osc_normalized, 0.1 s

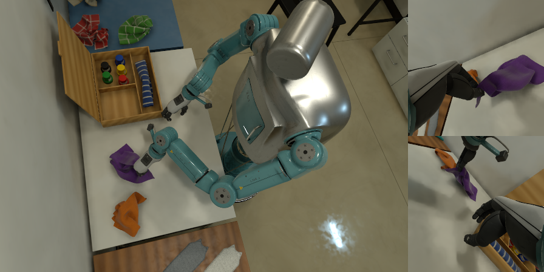R 386 -116 127, -1 1 -100, 98 18 0, 44, tips 15 17 124, 21 76 125, 4 77 125. L 557 85 107, 1 0 -100, -84 -54 -1, 0, tips 17 -40 125, 17 -51 125, 4 -46 125. Base. Camera 531 404 1275, -20 -33 -92, -96 23 12

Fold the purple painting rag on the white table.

[0.000, 0.000, 0.000, 0.000, 0.000, 0.000, 0.07, 0.000, 0.000, 0.000, 0.000, 0.000, 0.000, 0.000, 0.000, 0.000, -0.049, 0.008, 0.036, 0.000, -0.005, -0.073, 0.99, 0.000, 0.000, 0.000, 0.000, 0.000, 0.000, 0.000, 0.000, 0.000, 0.000, 0.000, 0.000]
